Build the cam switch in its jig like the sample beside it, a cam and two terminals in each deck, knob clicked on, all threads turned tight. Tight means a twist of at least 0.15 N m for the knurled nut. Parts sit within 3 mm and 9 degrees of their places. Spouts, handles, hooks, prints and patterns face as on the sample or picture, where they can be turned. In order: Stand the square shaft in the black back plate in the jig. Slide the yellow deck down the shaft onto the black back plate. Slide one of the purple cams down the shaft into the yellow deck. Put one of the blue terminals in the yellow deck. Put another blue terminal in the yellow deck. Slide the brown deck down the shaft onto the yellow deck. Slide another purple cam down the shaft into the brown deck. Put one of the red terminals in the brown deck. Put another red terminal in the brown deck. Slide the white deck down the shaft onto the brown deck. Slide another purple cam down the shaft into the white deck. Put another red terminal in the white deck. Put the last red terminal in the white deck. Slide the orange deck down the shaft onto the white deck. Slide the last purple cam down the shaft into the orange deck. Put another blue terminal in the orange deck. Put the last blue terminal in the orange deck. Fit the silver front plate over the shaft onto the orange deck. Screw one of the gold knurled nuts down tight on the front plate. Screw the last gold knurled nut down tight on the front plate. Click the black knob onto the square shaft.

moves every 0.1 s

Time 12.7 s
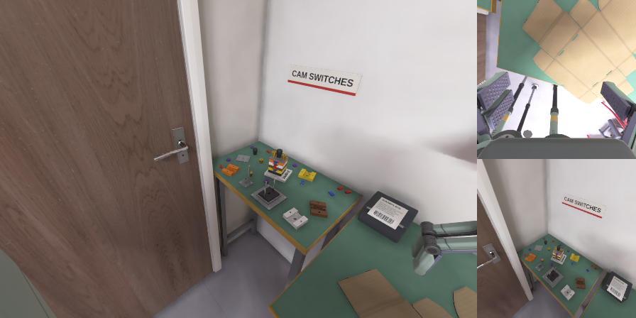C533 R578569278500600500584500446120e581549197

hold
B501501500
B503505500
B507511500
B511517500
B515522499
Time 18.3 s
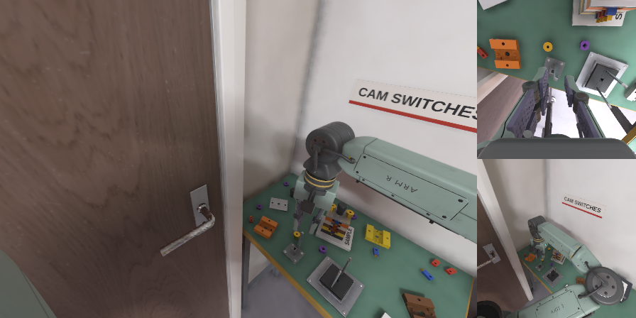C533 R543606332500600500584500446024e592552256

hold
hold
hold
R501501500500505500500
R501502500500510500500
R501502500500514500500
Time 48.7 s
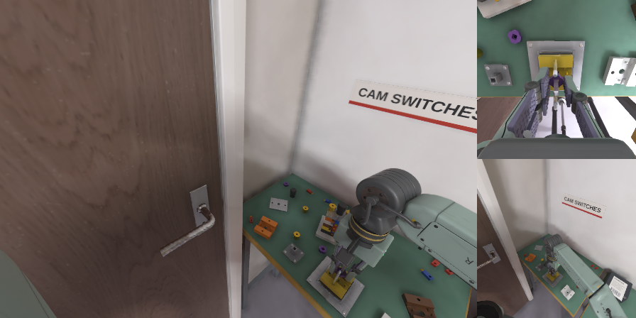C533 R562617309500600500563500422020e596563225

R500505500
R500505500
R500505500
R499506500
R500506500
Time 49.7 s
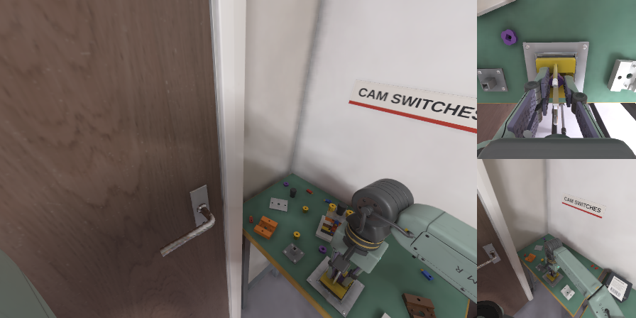C533 R561623309500600500563500422020e596566226

R500501500
hold
hold
R500500500500500500510
R500500500500500500508
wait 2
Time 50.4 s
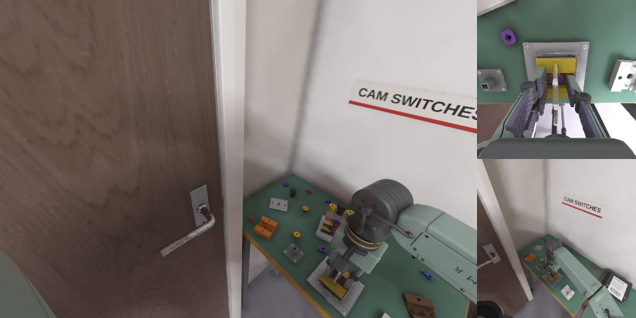C533 R561623309500600500563500422028e596566226

hold
hold
R500489500
R500477500
R501463502
R503455506500501500497
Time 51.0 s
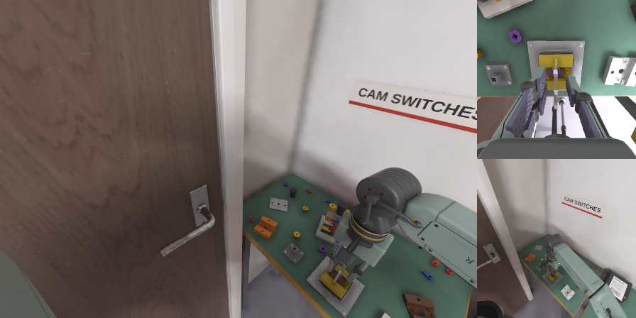C533 R562614309501600500563500422028e595562226

R507454517500504501500
R512457528500507500500
R517465539499509500500
R519476544500509500500
R521485548500510500500
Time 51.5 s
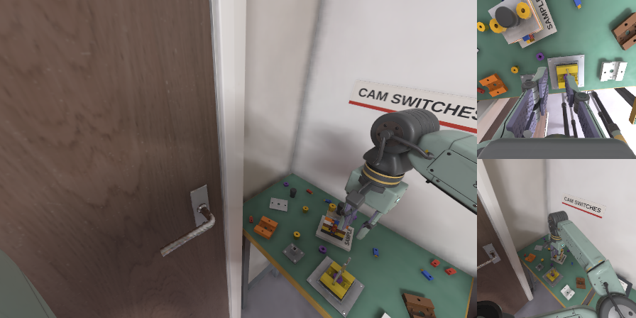C533 R568594325500600500553500415025e593551240

R523492550500510499500
R523498552500510499500e493494544
R523504552501510499500e492498543
R523511550501510499500
R522517548501510499500
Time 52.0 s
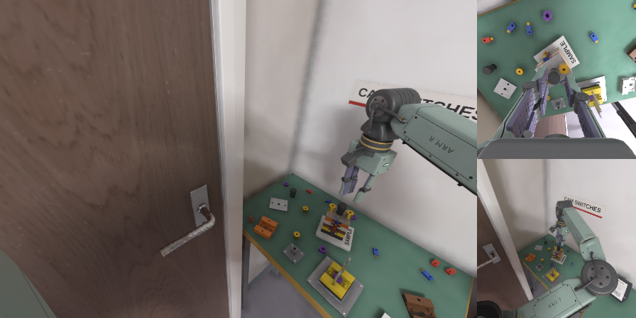C533 R580593351499600499537500407025e590550263

R520525546501510499500
R519533543501510499500
R515542533501508499500
R511548524501506499500
R506547513
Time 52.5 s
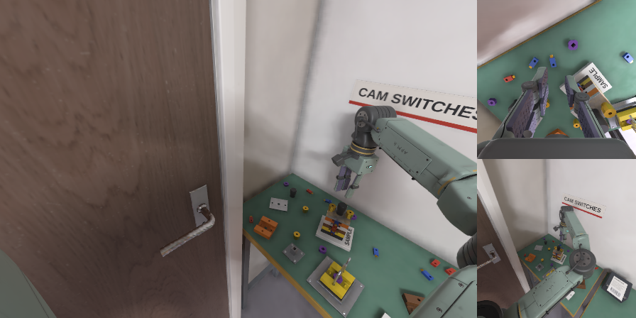C533 R588610370499600500522500402025e586559280

R503543505
R501533500
R500521500
R500512500
hold
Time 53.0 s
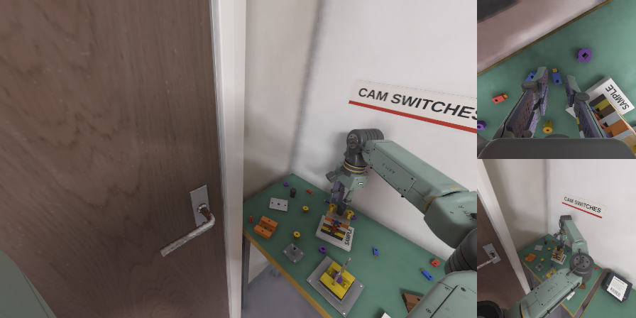C533 R589625372500600500522500402025e588567281

hold
hold
R500501500500495500497
R500503500500489500500
R499505500500484500500
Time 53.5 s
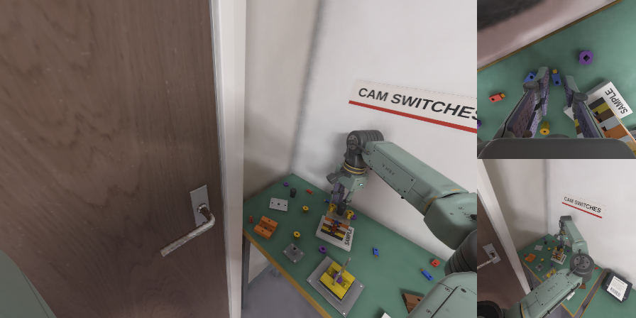C533 R589626371500600500529500404022e588567281

R499506500500484500500
R499509500500488500500
R500510500500494500500
R500508500
R500504500
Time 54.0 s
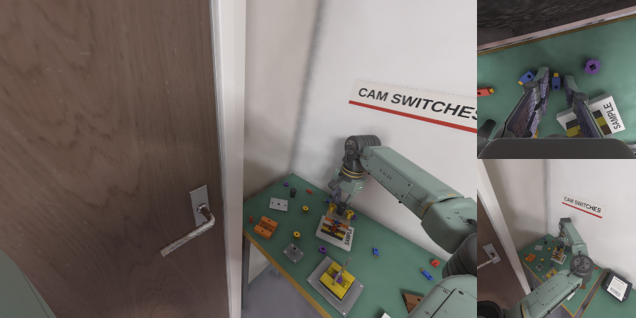C533 R589630371500600500545500411022e588570281

hold
hold
R500499500500500500486
hold
hold
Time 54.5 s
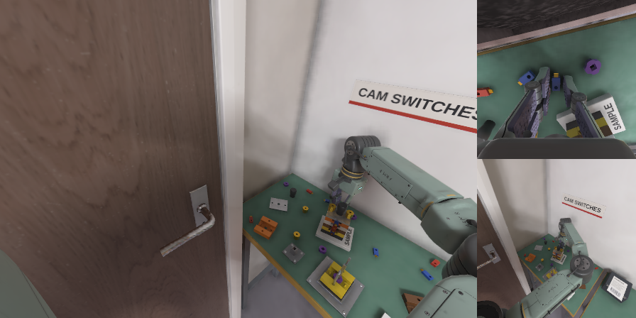C533 R589630371500600500545500410016e588570281

hold
hold
hold
hold
hold
R500490500
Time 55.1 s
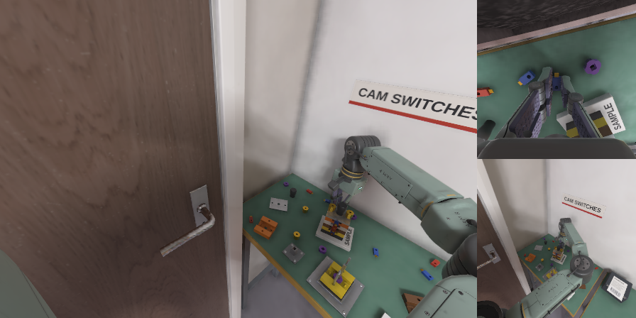C533 R589630371500600500545500410012e588570281

R500477500
R499462499500501500500
R498454495500503500500
R496450487500510500500
R493452478499516500500
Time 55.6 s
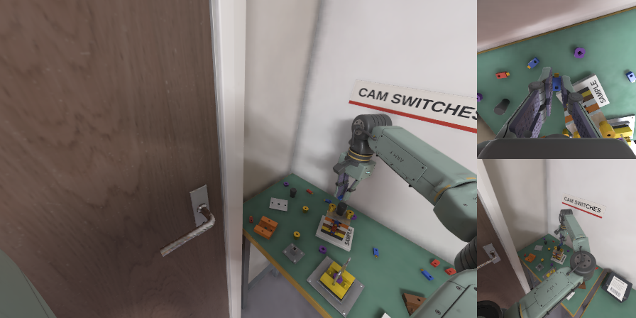C533 R588611369500600501539501408012e587560279

R490457469499522500500
R487463462499525501500
R486469456500527501500
R485475453500527501500
R483480450499528501500
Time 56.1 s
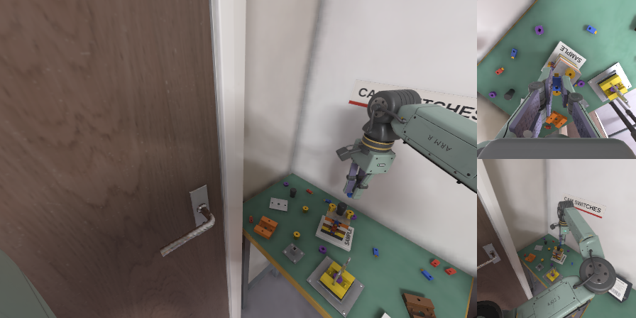C533 R582594352501600501501501400012e589547259

R482485449499528501500e504492456
R483491449499528501500e503497455
R483496448499527501500
R482503447499527501500e499500452
R482510449499527501500e501510455
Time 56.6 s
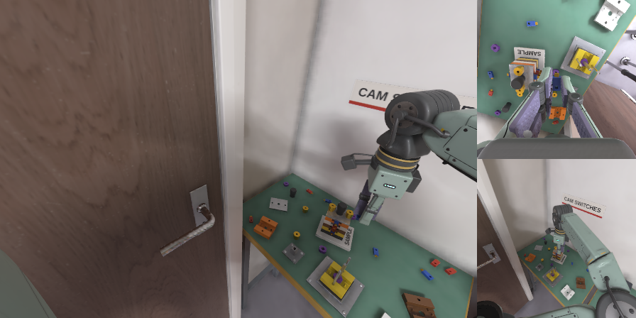C533 R572588322501600501449501414012e590543235

R484521452499526501500e500513455
R486531458499522501500
R491541472499515501500
R495549485500508501500
R498550494500503501500
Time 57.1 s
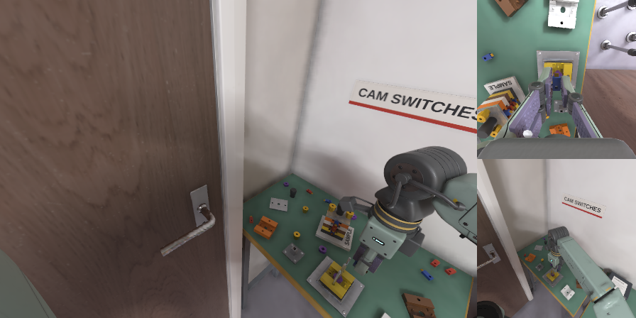C533 R566603305501600500424500435012e590550217

R499542498
R499532500
R500522500
R500511500
hold
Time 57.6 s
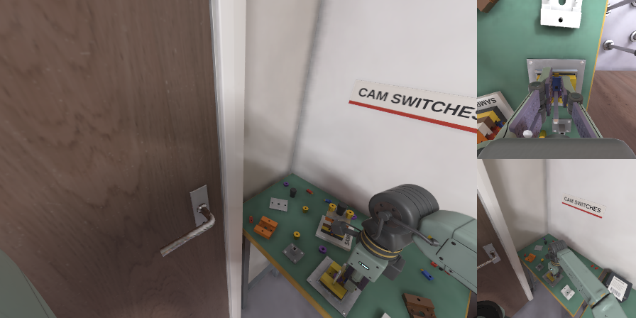C533 R566621304500600500423500436012e592557217

hold
hold
R500501500
R500502500
R500504500
R500504500
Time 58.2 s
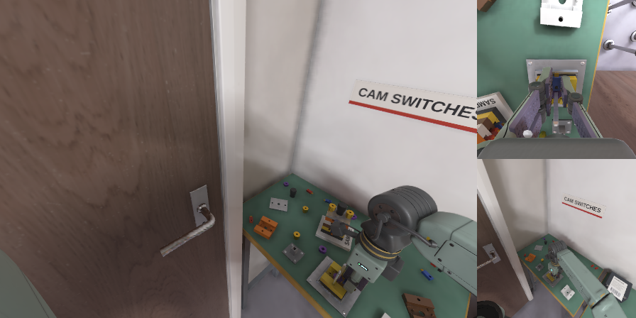C533 R566622304500600500423500436012e592557217

R500503500
hold
hold
hold
R500500500500500500510
R500500500500500500506
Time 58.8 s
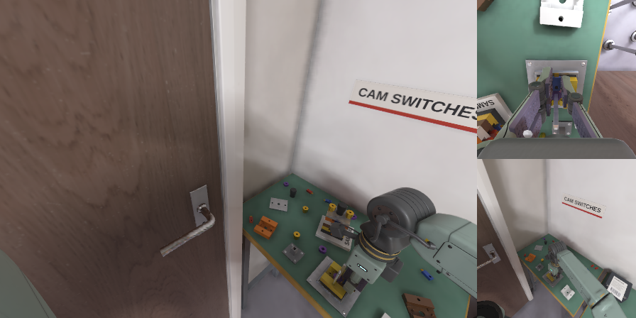C533 R566623304500600500423500436012e592558217

hold
hold
hold
hold
R506492501
R515485503500502500508
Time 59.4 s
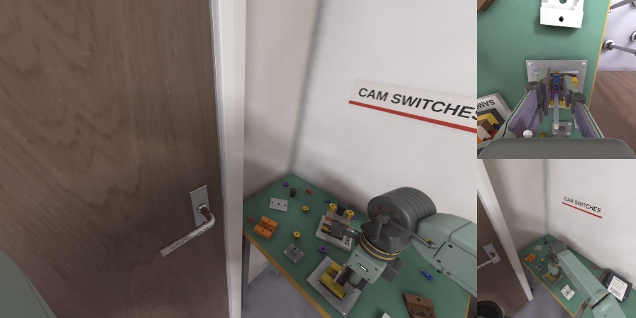C533 R567622304500600500423500436018e592557217

R531484506500506500500
R544489508500510500500
R552495510500512500500
R555499511500513500500
R556503511500514499500
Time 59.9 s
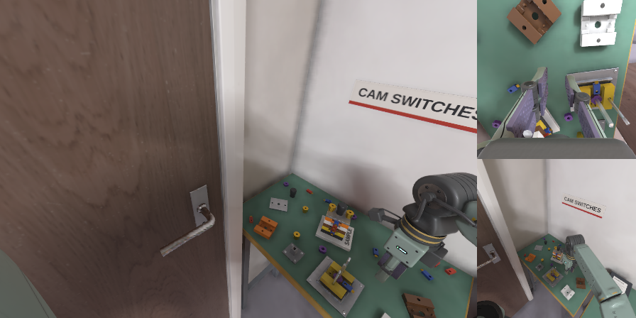C533 R586617308500600500415500448026e592557218

R556505511500514499500
R555508511500514499500
R554511510500514499500
R547513509500511499500
R539513508500507499500
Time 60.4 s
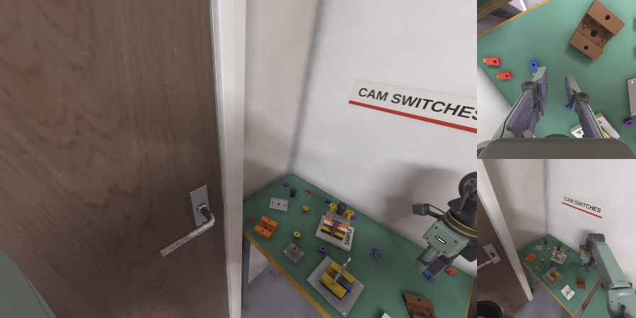C533 R617621313499600499404499472026e595561226

R527513506500504499500
R516512504
R507508502
R501503501501500499500
hold
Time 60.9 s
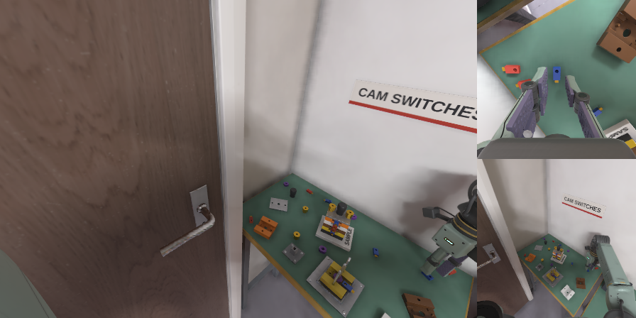C533 R625625315500600499403499476026e596564229

R500500500
R500501500
R500505500
R500510500
R500511500
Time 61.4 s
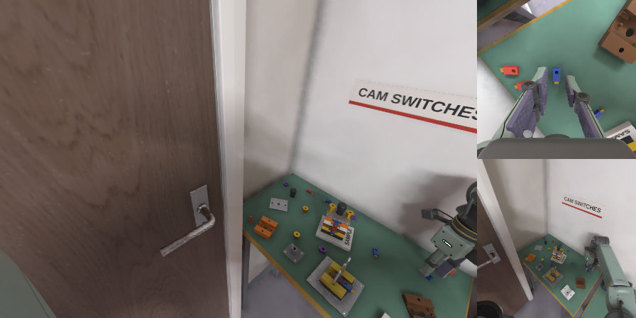C533 R625627315500600500403500476026e596565229

R500510500
R500506500
R500503500
hold
R500500500500500500482
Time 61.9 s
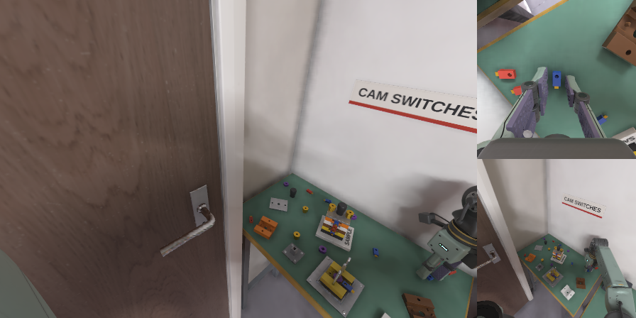C533 R625630315500600500403500476026e597566229

hold
hold
hold
hold
hold
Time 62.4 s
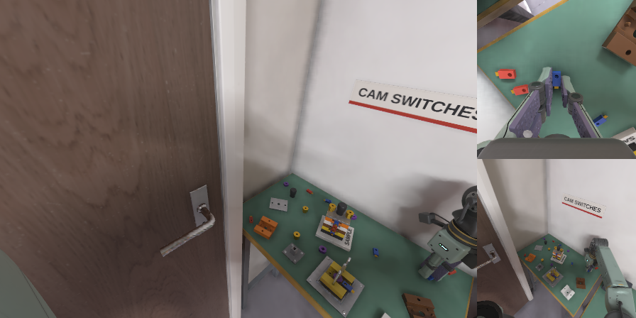C533 R625630315500600500403500476012e597566229

hold
hold
R495490500
R489480500500499500500
R476471500500496500500
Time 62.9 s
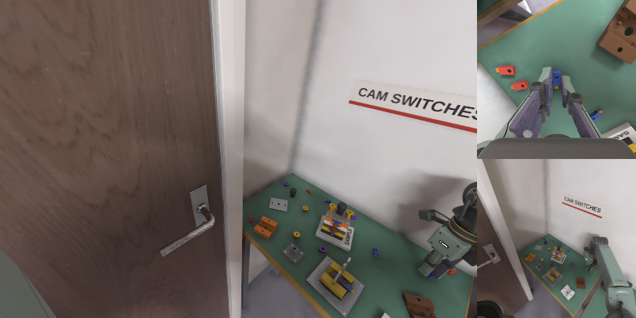C533 R623628315500600500403500476012e596564228

R465469499500493500500
R456469499500490500500
R452471500499489501500
R450474500499489501500
R450476500500489501500
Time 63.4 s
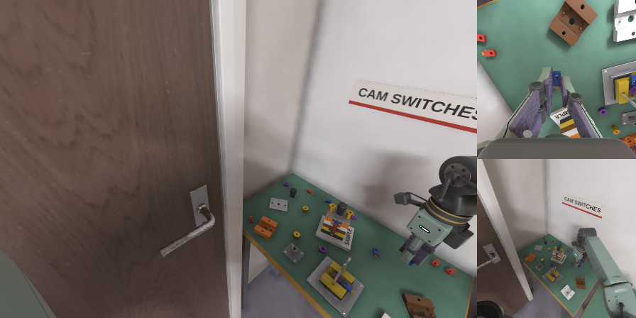C533 R600611315501600500409501460012e593554225

R449478500500488501500
R447479500499488501500
R446481500499488501500
R445482500500488501500
R446486500500491501500e502499513
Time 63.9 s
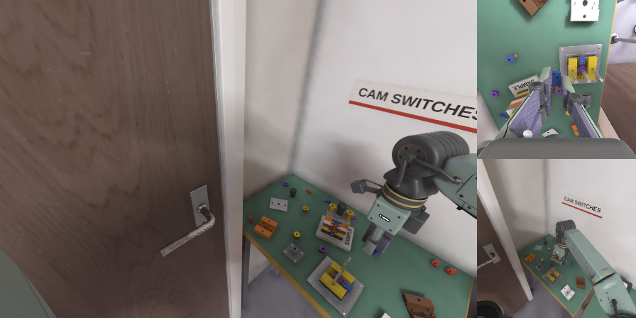C533 R573600315501600500419501441012e591547226

R447492500500493501500e506508519
R464514500500495501500
R481536501
R492546501
R497543500
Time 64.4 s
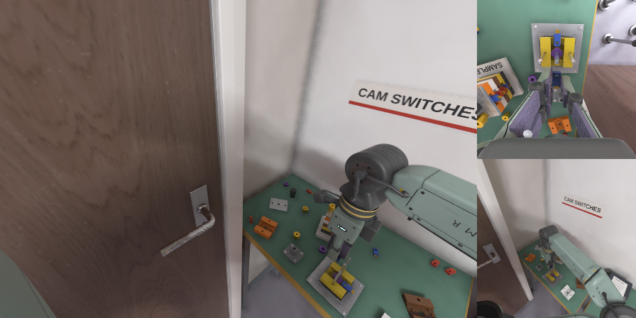C533 R557610315500600500424500435012e594554233

R500533500
R500524500
R500513500
hold
hold
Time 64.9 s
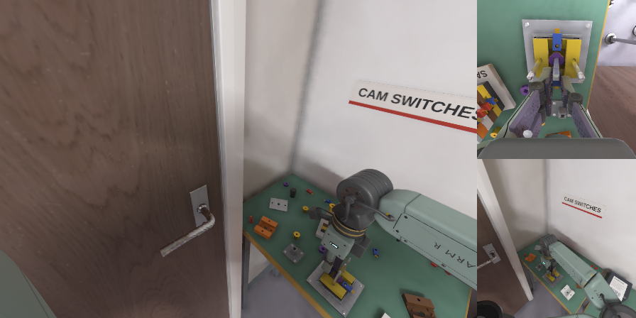C533 R556621315500600500424500435012e595558233

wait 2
R500501500
R500503500500501500500
R500505500
R500505500
hold
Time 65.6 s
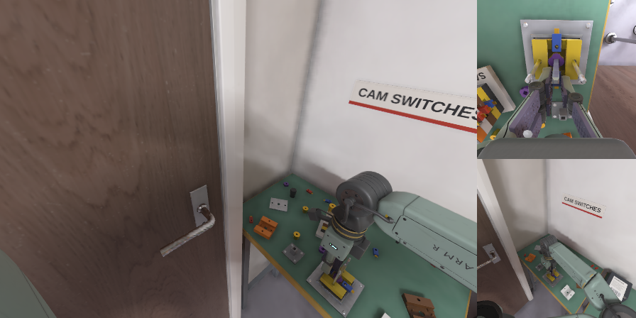C533 R557623315500600500423500436012e596559233

hold
hold
R500500500500500500510
R500500500500500500506
hold
hold
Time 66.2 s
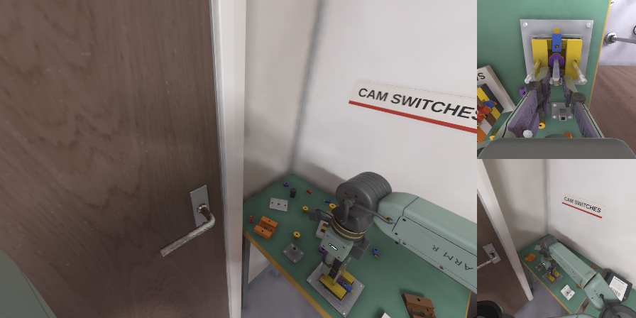C533 R556623315500600500423500436018e596559233

hold
hold
R500488500
R500475500
R501462500
R502455499
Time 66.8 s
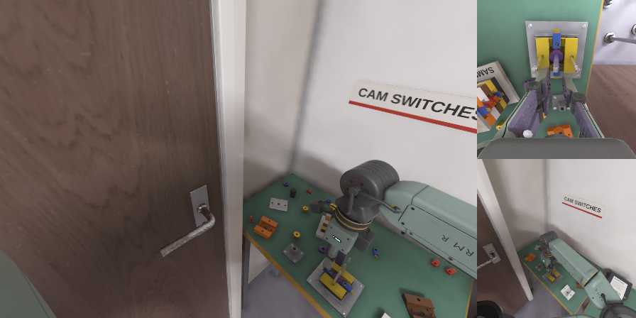C533 R557614315500600501423501436018e594555232

R509457496499499500500
R519467491499496500540
R533487486500491500540
R543504481500486500540
R547514479500483500540
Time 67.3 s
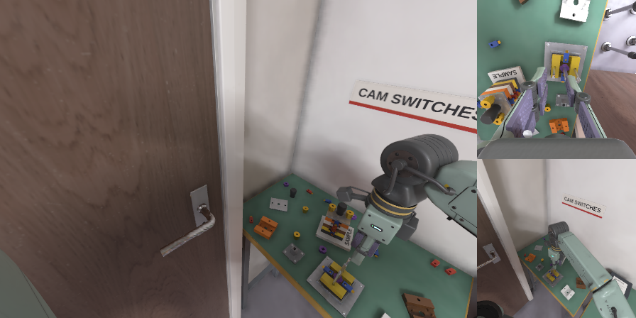C533 R569601309500600500432500427031e593555223

R545517480499482500540e498517472
R545520481499481500540e495509473
R545521480500480499500e495512476
R542523481500481499500e497519479
R539525482500482499500
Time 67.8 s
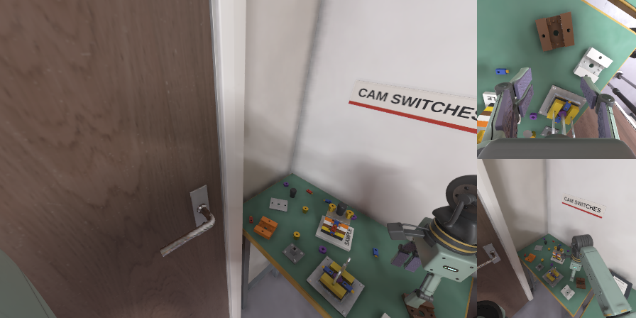C533 R593612299500600500460500408075e591565209

R533526485500485500500
R527525488500489500500
R517522493500494499500
R508517497500497499500
R503509499
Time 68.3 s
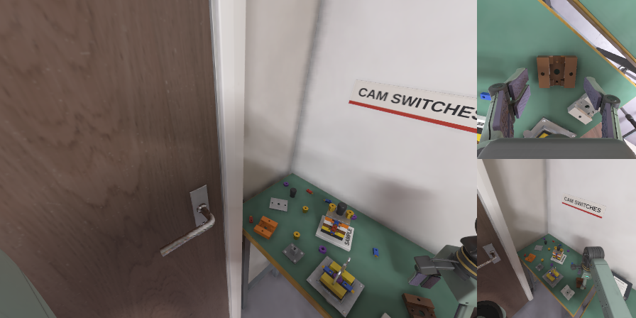C533 R605623293500600500476500403080e591573205

hold
R500500500
hold
R500501500
R500508500
R500515499
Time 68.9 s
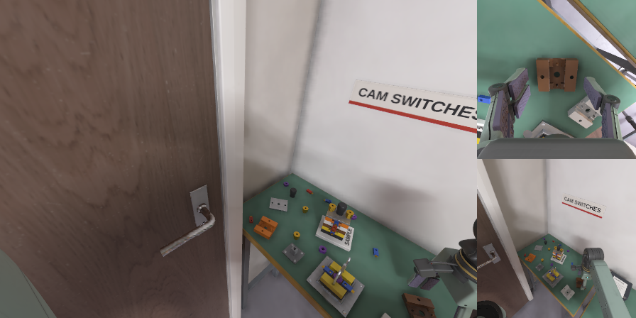C533 R605625293500600500477500403080e591574204

R500516499
R500513500
R500508501
hold
hold
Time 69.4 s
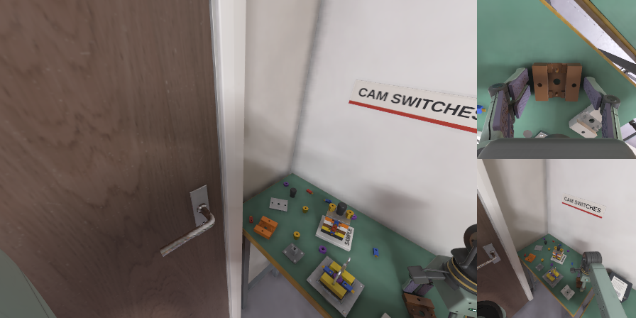C533 R605631293500600500477500403080e591577204

R499499500500500500476
hold
R500500500
hold
hold
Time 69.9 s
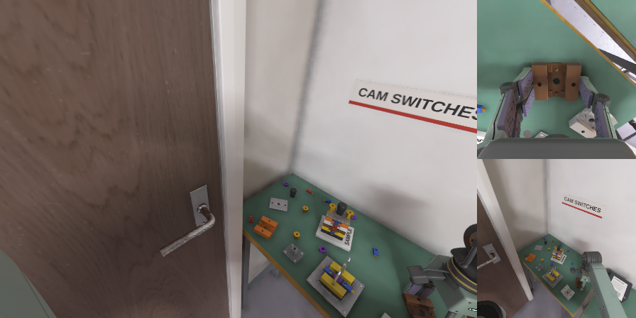C533 R605631293500600500477500403064e591577204

hold
hold
hold
hold
hold
R497490501500501500504
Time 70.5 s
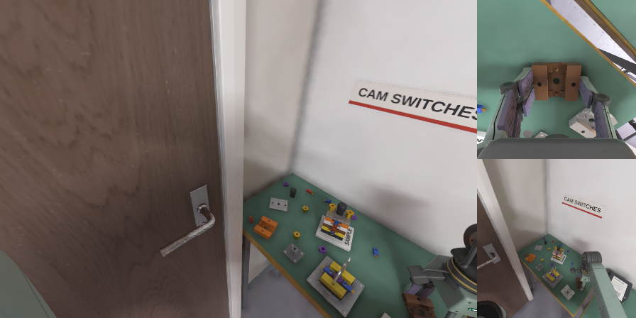C533 R605631293500600500476500403063e591577204

R492480503500503500500
R481471507500508500500
R472467510500513500500
R466466512500517500500
R462469514500519500500
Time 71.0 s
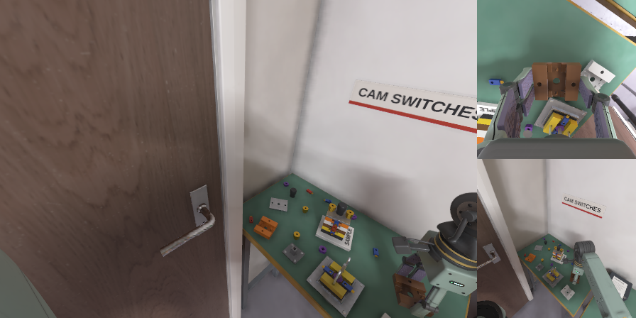C533 R592615298501600500457501410063e591568207

R459473515500519501500
R459476515500519501500
R458478516500519501500
R457482516500519501500
R460489515500516501500
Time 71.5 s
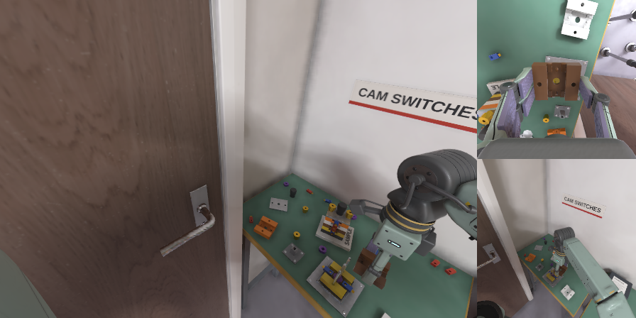C533 R570604306501600500429500429063e591554217

R465496513500512500500
R476504510500507500500
R486510505
R495508502
hold
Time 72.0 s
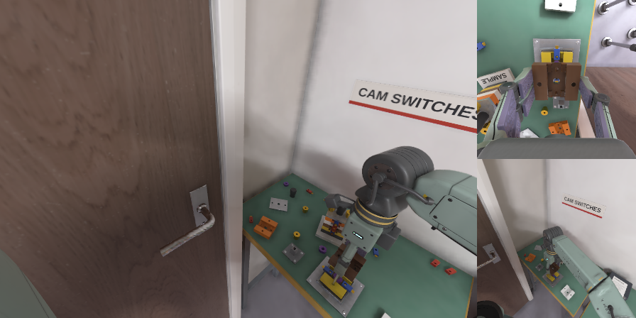C533 R561606309501600500423500436063e591550225

hold
hold
R501502500
R501504500
R500505500
R500505500
